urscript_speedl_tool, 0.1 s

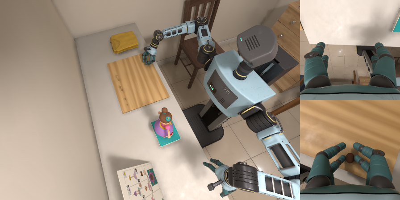R -45 907 814, -42 82 -39, -68 0 73, 16, tips 19 -17 131, 19 15 130, -19 19 131, -19 -19 131. L 283 734 -7, 0 100 0, -39 0 92, 112, tips 19 66 131, 19 -66 131, -19 -66 131, -19 66 131. Base. Camera 945, -2 89 46, 100 2 0

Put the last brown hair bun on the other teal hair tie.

speedl(in_tool([0.000, 0.000, 0.000, 0.00, 0.00, 0.00]), a=5) # right
rq_move(209) # right
set_thumb([0.000, 0.000, 0.000]) # right
set_index([0.000, 0.000, 0.000]) # right
set_middle([0.000, 0.000, 0.000]) # right
set_ring([0.000, 0.000, 0.000]) # right
speedl(in_tool([0.000, 0.000, 0.000, 0.00, 0.00, 0.00]), a=5) # left
rq_move(0) # left
set_thumb([0.000, 0.000, 0.000]) # left
set_index([0.000, 0.000, 0.000]) # left
set_middle([0.000, 0.000, 0.000]) # left
set_ring([0.000, 0.000, 0.000]) # left
set_base([0.000, 0.000, 0.00])
